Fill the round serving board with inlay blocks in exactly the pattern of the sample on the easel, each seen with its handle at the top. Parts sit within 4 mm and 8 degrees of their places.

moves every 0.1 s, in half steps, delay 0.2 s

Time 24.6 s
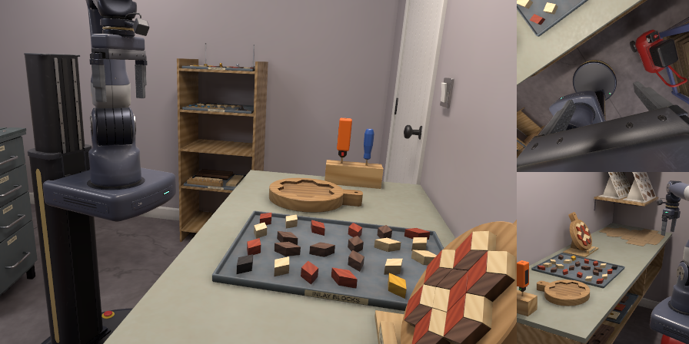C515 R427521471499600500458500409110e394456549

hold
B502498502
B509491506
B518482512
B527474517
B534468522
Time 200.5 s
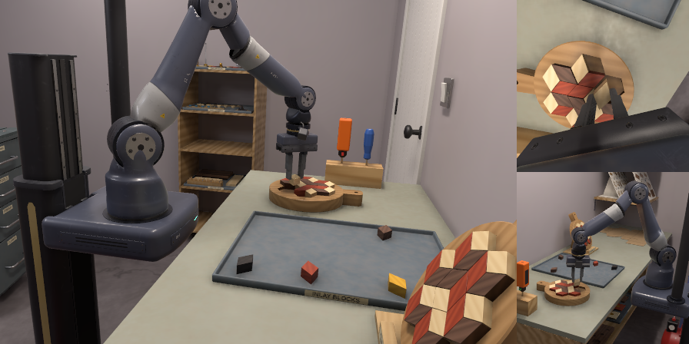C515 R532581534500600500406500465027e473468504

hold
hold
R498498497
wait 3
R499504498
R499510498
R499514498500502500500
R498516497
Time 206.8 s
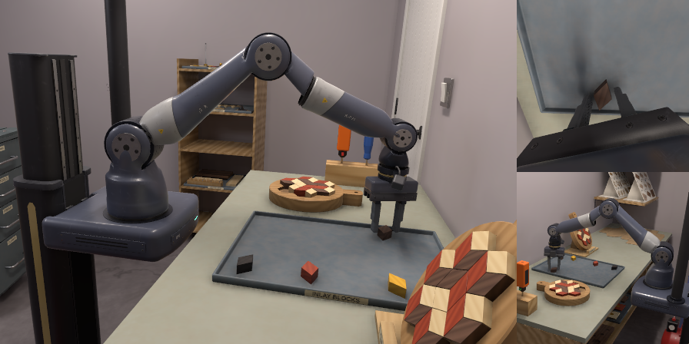C515 R581595473499600500401499489035e506496478

hold
hold
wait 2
R499488498
R499476498500498500500
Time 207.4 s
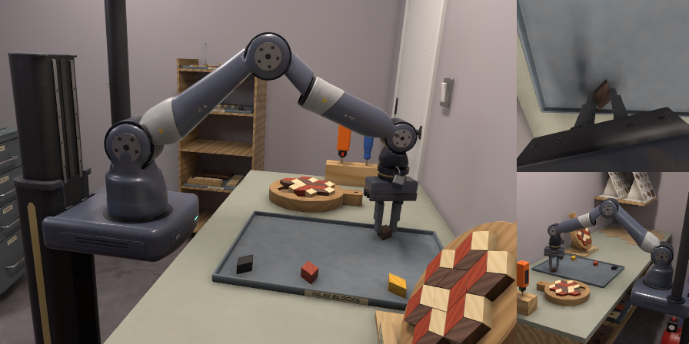C515 R581595473500600501401500489027e506495478

R497464500500490500500
R494456502500482500500
R483448514499474498500
R469448529500466500500
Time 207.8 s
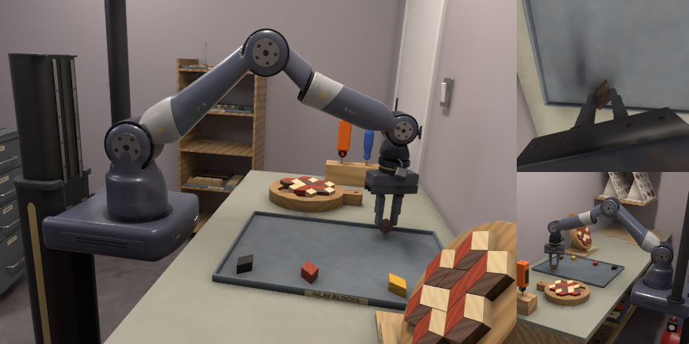C515 R581589473500600501401500484027e505494478

R457460543500464500500
R449476549500466500500
R444486553500466500500
R444490555500464500500
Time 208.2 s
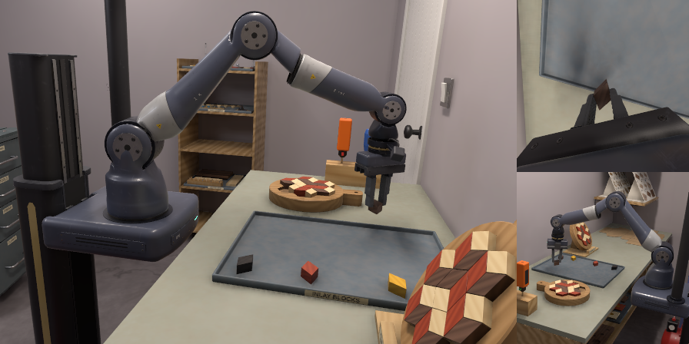C515 R574580481500600500408500460027e498485481

R445494557500464500500
R444498555501464502500
R444498553501466502500
R445498554500466500500
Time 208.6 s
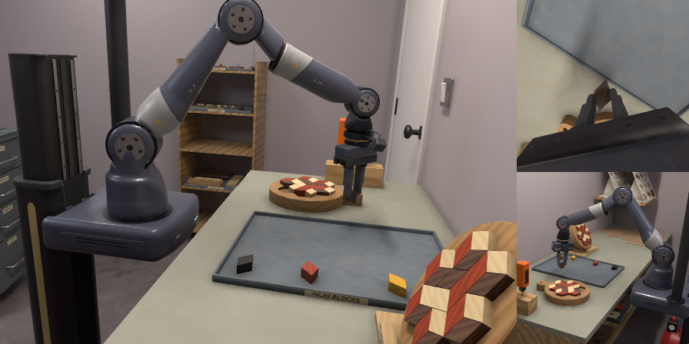C515 R563578493500600500423500437027e490477487

R445498554500464500500
R445500554500464500500
R445500554500466500500
R445502554501466502500
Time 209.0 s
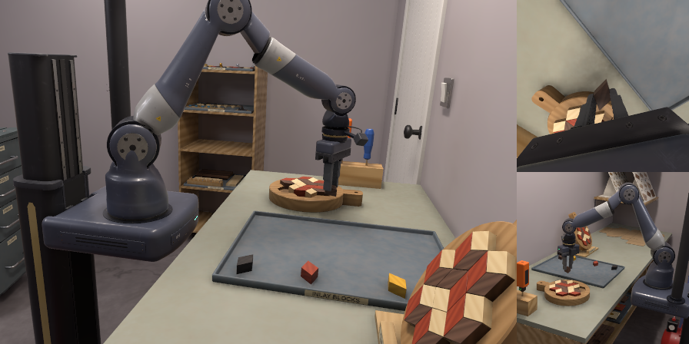C515 R551578505500600500442500418027e483472492

R451502548501466502500
R456504542502464499500
R466504532502468499500
R476504522501476502500
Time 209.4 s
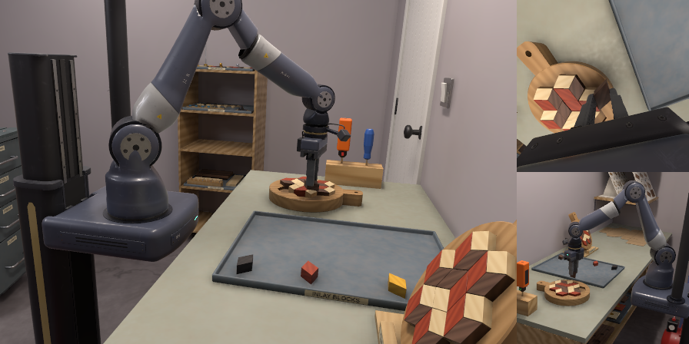C515 R540579517500600500466500406027e476469497

R485506513500484500500
R491506504500490500500
hold
hold
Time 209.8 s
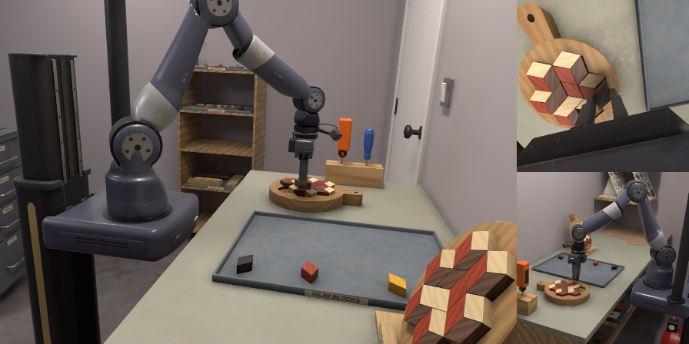C515 R536581522500600500482500402027e474468499

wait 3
R499504498
R497510500
R497514500
R499516498
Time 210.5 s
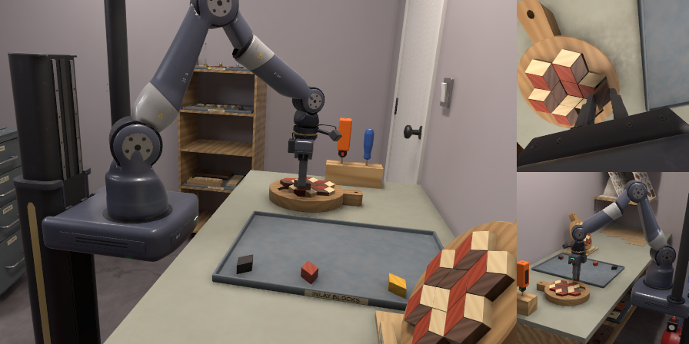C515 R536581522500600500483500401027e474468499

R502514499
R503510500
R501510502
R500510500500500500510
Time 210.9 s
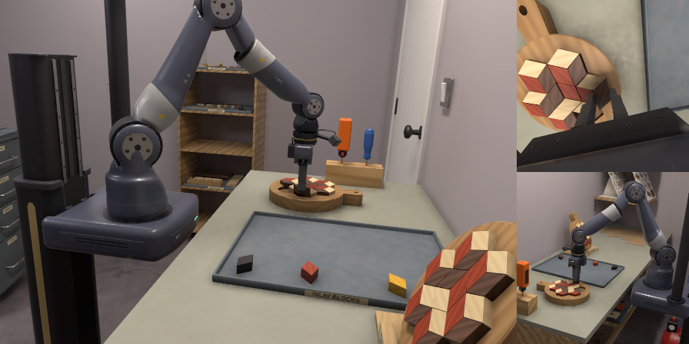C515 R536585522500600500483500401027e476469500

R499506498500500500504
hold
hold
hold
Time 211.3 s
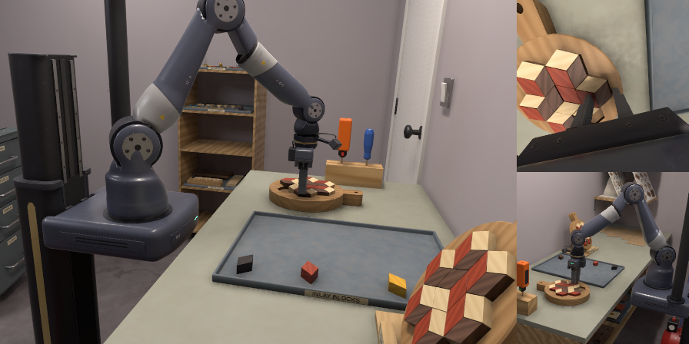C515 R536587522500600500483500402033e478470500

hold
R499486498
R499474491500498500512
R497476468502492499500
R494484443500484500500
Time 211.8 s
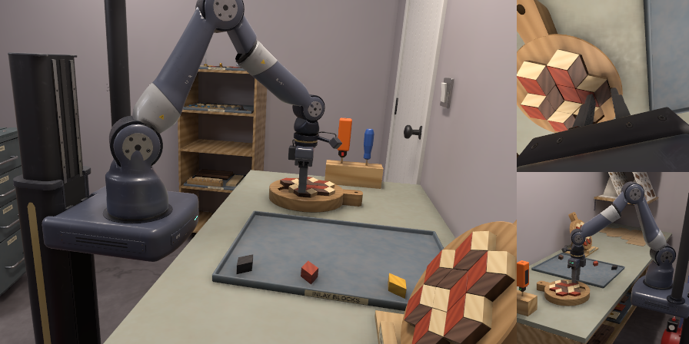C515 R536584522500600500483500401031e476469500

R493490421500474500500
R494492406500468500500
R492496397499466498500
R493498394499466498500
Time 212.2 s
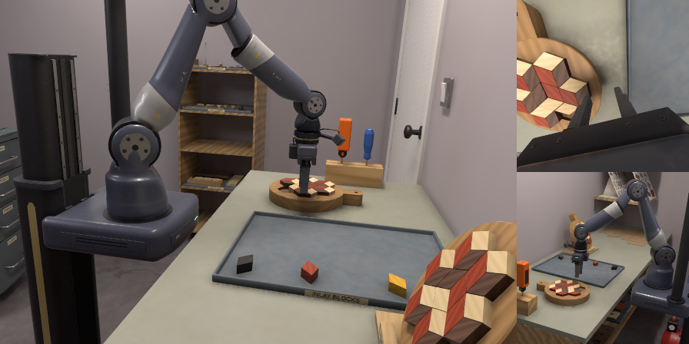C515 R535582509500600501498501400043e474467495

R493498394500466500500
R492500393500466500500
R491500395497468500500
R492500397497468500500
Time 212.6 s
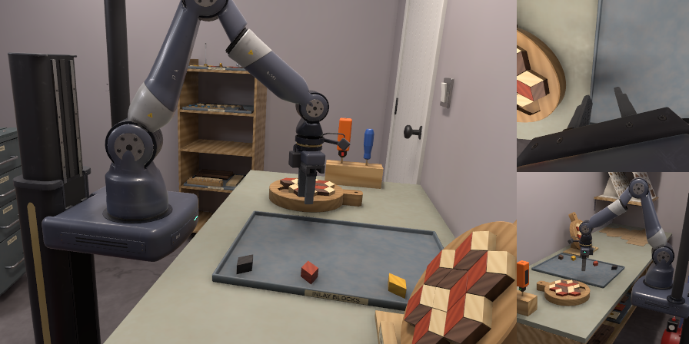C515 R534582486500600501524501403043e472465485

R493500394499466498500
R493500394500466500500
R493500394498466501500
R493500394497466500500
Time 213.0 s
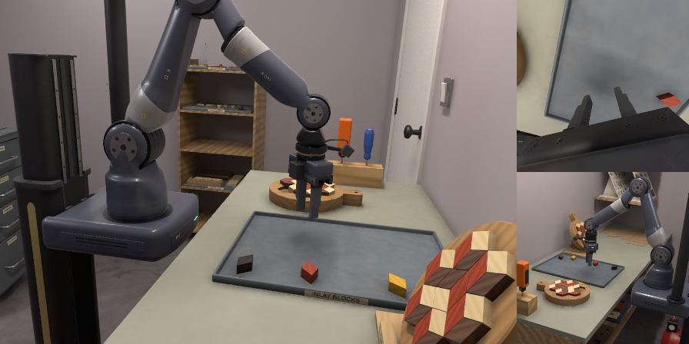C515 R532582463500600501547501412043e471465476

R492502397499466498500
R494506399499466498500
R493512409497466500500
R494514420497466500500
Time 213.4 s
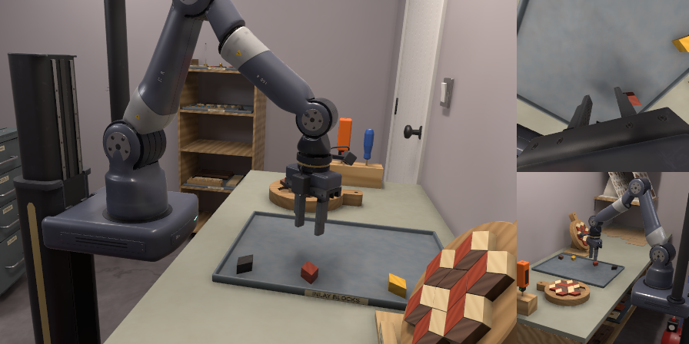C515 R530582440500600501568501427043e471466466

R497518441500470500500
R498520462500476500500
R498516480497484500500
R499512491497492500500
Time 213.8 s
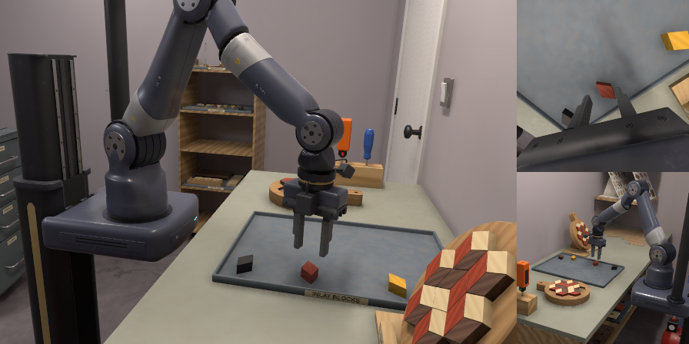C515 R529586425500600501583501445043e474470457

R499506498
R498502501500498500500
hold
hold
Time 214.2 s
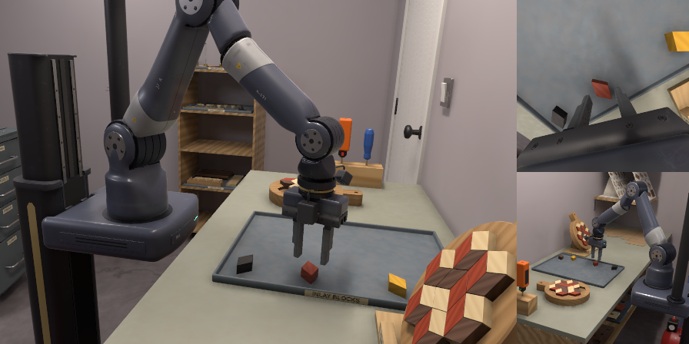C515 R529588423500600500587500450043e476472456

hold
R498514501
R497530502
R497530502
R498518501
